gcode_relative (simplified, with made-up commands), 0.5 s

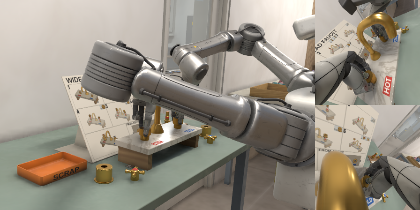R 558 -96 110, 0 1 -100, 72 -69 0, 35, tips 14 25 135, 26 75 136, 7 76 136, -11 43 71. L 557 107 109, 0 1 -100, -72 69 0, 35, tips 14 -24 134, 26 -75 136, 7 -76 135, -11 -43 71. Base. Camera -113 996 428, 56 -80 -21, -81 -58 5

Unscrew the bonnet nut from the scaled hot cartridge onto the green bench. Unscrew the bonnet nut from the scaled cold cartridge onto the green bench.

T1 G91 G1 X-0.6 Y-0.8 Z0.9 A0.2 B0.4 C35.6 S16.9
T1 M100 (thumb) 1.3 16.9 -4.0
T1 M100 (index) -0.8 -6.5 -1.8
T1 M100 (middle) 0.0 -4.3 -2.8
T1 M100 (ring) 0.0 0.0 -5.0
T2 G91 G1 X-1.2 Y-1.2 Z-0.8 A0.3 B0.4 C35.0 S17.4
T2 M100 (thumb) 0.3 -7.6 -2.0
T2 M100 (index) -0.7 5.4 -1.7
T2 M100 (middle) 0.0 0.7 -1.0
T2 M100 (ring) 0.0 -0.4 -5.6
